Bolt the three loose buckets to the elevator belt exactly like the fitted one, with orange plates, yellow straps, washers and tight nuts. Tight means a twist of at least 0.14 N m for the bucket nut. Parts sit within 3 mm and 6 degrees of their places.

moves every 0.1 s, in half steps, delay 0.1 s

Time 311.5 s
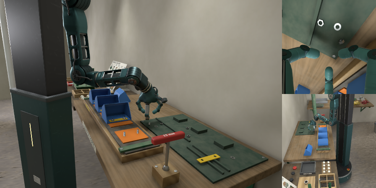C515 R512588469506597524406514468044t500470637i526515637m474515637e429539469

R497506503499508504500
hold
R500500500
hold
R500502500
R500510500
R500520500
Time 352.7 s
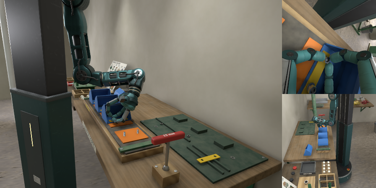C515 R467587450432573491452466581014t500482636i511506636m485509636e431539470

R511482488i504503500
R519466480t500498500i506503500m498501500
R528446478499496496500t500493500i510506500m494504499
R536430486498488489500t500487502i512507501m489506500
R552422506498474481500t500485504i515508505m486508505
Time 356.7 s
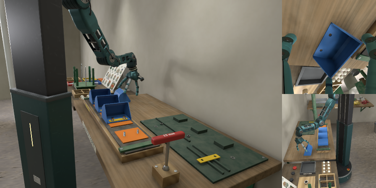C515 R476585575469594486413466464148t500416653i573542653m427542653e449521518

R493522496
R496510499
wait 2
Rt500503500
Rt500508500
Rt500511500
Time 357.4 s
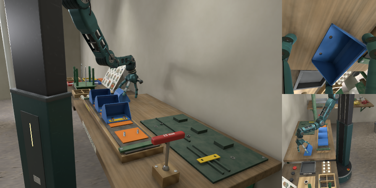C515 R475588574469594487413466464148t500416653i574543652m426542652e448522517

Ri498499501m502499501
Rt500499501i492495503m508495503
Rt500503503i483490505m516490505
Rt500511504i475485506m525486506
Rt500513502i476486505m524486505
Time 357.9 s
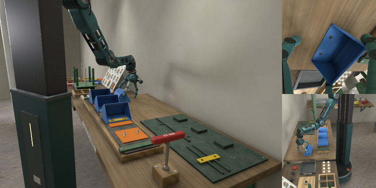C515 R475588574469594487413466464142t500425654i571541653m429541653e448522517

Rt500509501i477487505
hold
Rm522487505
hold
hold
hold
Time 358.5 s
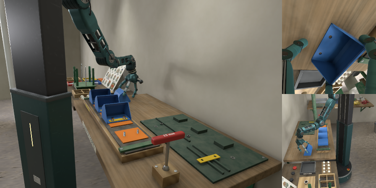C515 R475588574469594486413466464129t500439657i569540654m432539654e448522517

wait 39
R498492500
R498476498
R502452492502502500500
R503434478500506500500
R507422450500514500500
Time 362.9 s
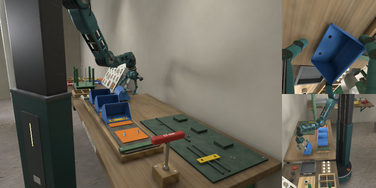C515 R475579572469594488412466465129t500439657i568540654m432539654e447524514

R511418425500522500500
R514426403500528502500
R516436393500532502500
R526446395503532497500
R539452402507532489500
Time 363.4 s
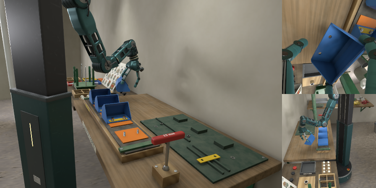C515 R478561550468595497406468486129t500439657i568540654m432539654e446530503

R553456403510530484500
R562460401512530482500
R561464395508530481500
R556468390504530481500
R549474386502530484500
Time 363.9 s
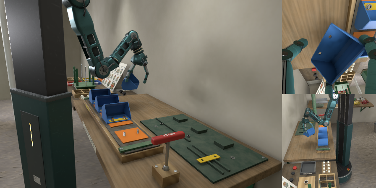C515 R493550523485598514402483511129t500439657i568540654m432539654e446535488

R543478385501530488500
R537480381498528489500
R532486378495530493500
R526490377495530495500
R518494375495530497500
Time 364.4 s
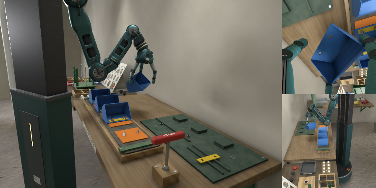C515 R503545491499599516408493538129t500439657i568540654m432539654e446536478

R510500373496532501500
R502504373497532505500
R494512373498534510500
R487520376499536512500
R478532382504536517500
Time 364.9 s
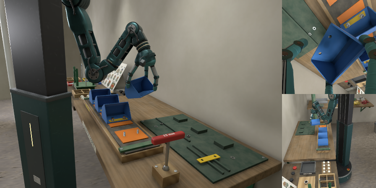C515 R504546457499599515424490564129t500439657i568540654m432539654e447536468

R468544388510536521500
R457560408515536526500
R454572430516534528500
R470576452510524519500
R489572467504514509500
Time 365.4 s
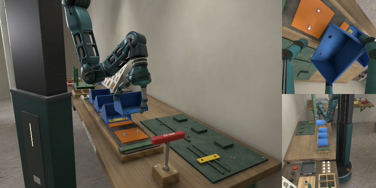C515 R493561433485595529452467581129t500439657i568540654m432539654e445536459

R498554481
R499534494498502500500
R500516498498502500500
hold
hold
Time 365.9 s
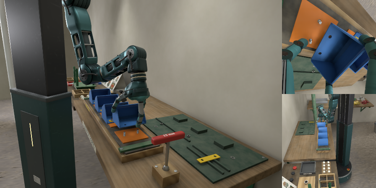C515 R492572430484594530457466583129t500439657i568540654m432539654e442537459

hold
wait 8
R501498488
R500498473
R501500459502500500500
R500502453504500501500
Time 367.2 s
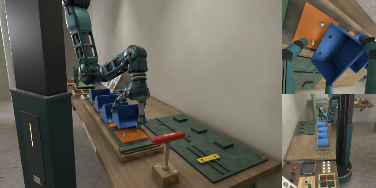C515 R493572427484594530457466583129t500439657i568540654m432539654e443536458

R500506465
R500510484
R501512496
R500514502
R500514502
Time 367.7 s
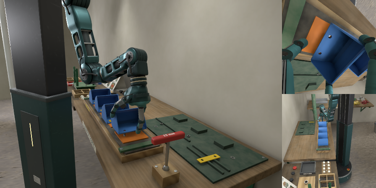C515 R493574420484593532457464583129t500439657i568540654m432539654e445535454

R500512500
hold
hold
R500500500
hold
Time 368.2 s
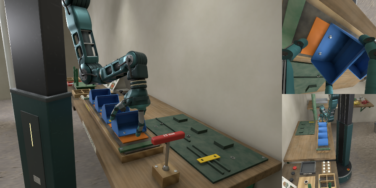C515 R493576420484593532457464583129t500439657i568540654m432539654e444535455

hold
hold
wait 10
R500506500
R500514500
hold
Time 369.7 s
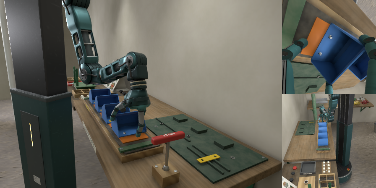C515 R493577420484593532457464583129t500439657i568540654m432539654e444536455

hold
R500500500
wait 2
Ri479488505m521488505
Rt500497500i481489505m519489505
Rt500492499i490494504m510494504
Rt500484497i499499501m501499501
Rt500484497i503502499m496502499
Ri503502499
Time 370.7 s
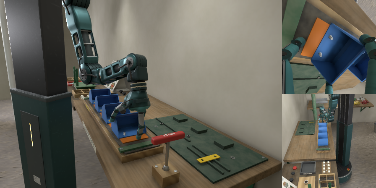C515 R493578420484593532457464583138t500430656i570541653m430540653e444536455

Rt500493498
Rt500495499
hold
R500498500
R503488497
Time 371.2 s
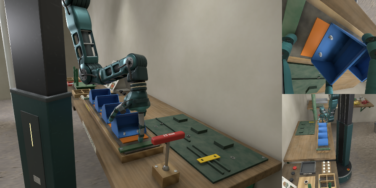C515 R493578420484593532457464583148t500416653i574543652m427542652e444536455

R504472491t500502500i497498501
R505452487t500508500i493496501
R507436489t500512500i489494500
R504442493t500510500i491495500
R500458498t500508499i491495499
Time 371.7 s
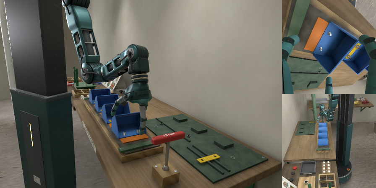C515 R494569418484594532457465583141t500424653i566538653m427542653e448534452

R500478502t500505499i491495499
R500492502t500504500i491495500
Rt500504500i490494500
Rt500505500i489494500
Rt500505500i490494500
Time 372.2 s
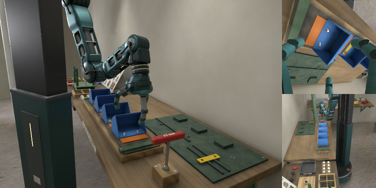C515 R494563417484593532457465583124t500433653i552530653m427542653e450533450

Rt500505500i490494500 B499500499
Rt500505500i490494500 B493500494
Rt500505500i490494500 B481500483
Rt500505500i490494500 B468501471
Rt500505500i496497500 B456502460
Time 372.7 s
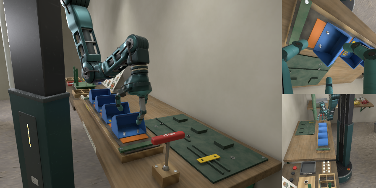C515 R492563414484594532459465584107t500442652i537521653m427542653e448533446

R492500488t500505500i496497500 B447502453
Rt500505500i497498500 B441503448
Rt500505500 B438503445
Rt500505500 B439503446
Rt500509500 B443503450
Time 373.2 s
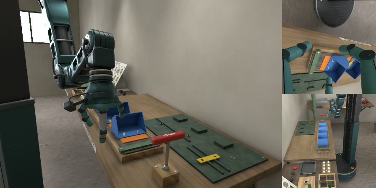C515 R467563375491593535474464590096t500449652i529517652m427542653e430533416

Rt500511500 B449503455
Rt500512500 B458502464
Rt500501499i498499499m504498501 B469501474
R505500505t500505498i491495497m513492503 B482501485
Rt500504500i501500500m504498500 B496501492
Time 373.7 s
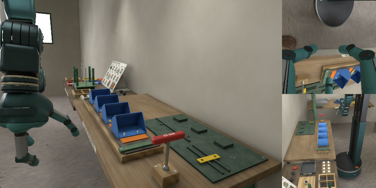C515 R439563346497593536489464593086t500463652i528516652m428542653e410533393

Rt500503501m504497499 B510501488
Rt500502501m505497498 B522500472
Rm508496499 B533499453
Rm509495499 B542498440
R502500500m509495499 B549497433
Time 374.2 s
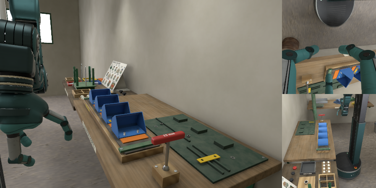C515 R440563346499593536496464593074t500466652i529517652m440535653e414533395

Rm510494500 B552497430
Rm511494500 B552497430
Rm511494500 B548497433
Rm511494500 B542497440
Rm510494500 B534498454
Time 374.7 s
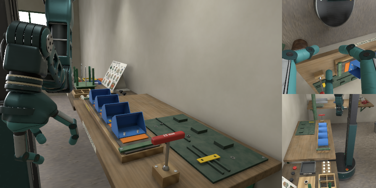C515 R446563347508594535520465591062t500467652i529517652m455526652e432533401

Rm510494500 B523499471
R496500499m510494500 B511499486
Rt500507499i492495498m506497499
Rt500501500i500500501m501500500
Ri501500500m501500500
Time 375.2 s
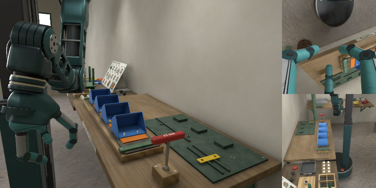C515 R448563347511593534529464589049t500468652i528516652m469518652e440533402

R502500500t500496501i504502501m502499501
Rt500498500
hold
hold
hold
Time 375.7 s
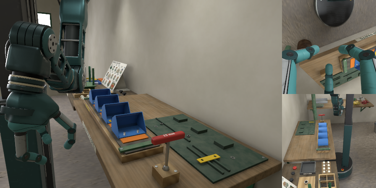C515 R448563347511593534529464589050t500467652i529517653m471517653e440533402

R509496504498498500500 B500500500
R526492510498496500500
R550488522496490499500
R575484531494486501500
R597480541492482500500
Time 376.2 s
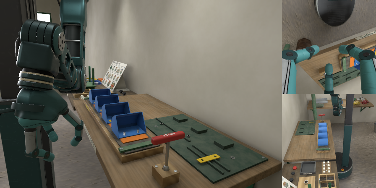C515 R453561349510594532525466591050t500467652i529517653m471517653e442533403

R613478546490480500500
R618478549490480498500
R620476550490478498500
R620478548490478498500
R620480548490478498500
